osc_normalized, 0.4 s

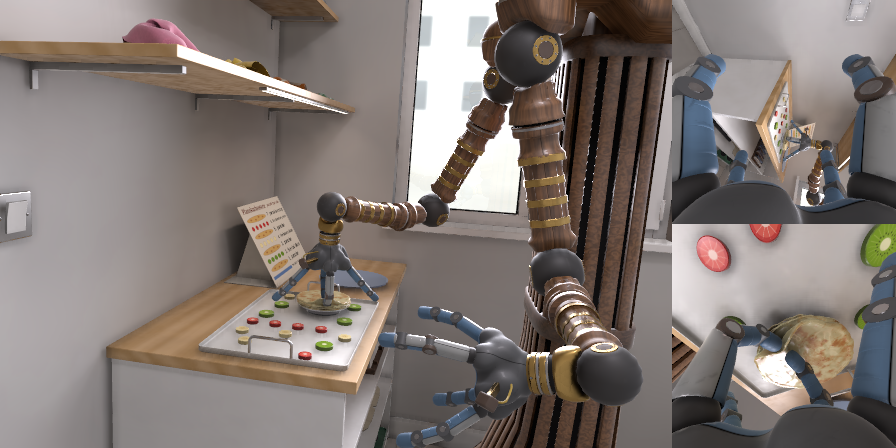R 533 -67 45, 4 -11 -99, 33 -94 12, 14, tips 0 -17 163, 142 0 161, 0 16 163, -144 0 160. L 239 561 142, 92 -31 -25, 39 62 67, 195, tips 0 110 179, 110 0 179, 0 -110 179, -110 0 179. Base. Camera 213 1417 512, 20 -97 -16, -98 -21 5

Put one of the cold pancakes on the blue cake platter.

[-0.011, 0.031, -0.010, 0.037, 0.009, 0.000, 0.98, 0.000, 0.027, 0.000, 0.004, 0.000, -0.006, 0.000, -0.023, 0.000, -0.004, 0.000, -0.002, 0.000, 0.000, 0.000, 0.000, 0.000, 0.000, -1.00, 0.000, 0.000, 0.000, 0.000, 0.000, 0.000, 0.000, 0.000, 0.000, 0.000, 0.000, 0.000, 0.000, 0.000, 0.000]
